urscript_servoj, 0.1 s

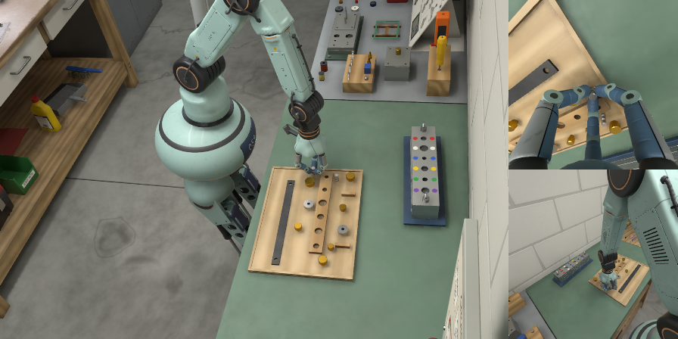R joints 20 28 132 4 16 -54, 331 -126 38, -1 0 -100, 87 49 -1, 8, tips 0 -13 146, 11 6 146, -10 6 146. Torso joints 318. Base. Camera 614 -1221 1270, -27 63 -72, 96 23 -16
servoj([0.3525, 0.4967, 2.3020, 0.0753, 0.2791, -0.9366])
rq_move(240)
set_thumb([0.000, -0.013, 0.146])
set_index([0.011, 0.006, 0.146])
set_middle([-0.010, 0.006, 0.146])
set_torso([0.318])
set_base([0.000, 0.000, 0.0000])

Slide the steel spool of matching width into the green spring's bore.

servoj([0.3374, 0.4840, 2.2193, 0.0535, 0.3746, -0.9251])
rq_move(255)
set_thumb([0.000, -0.002, 0.140])
set_index([-0.004, -0.002, 0.137])
set_middle([0.004, -0.002, 0.137])
set_base([0.000, 0.000, -0.0001])
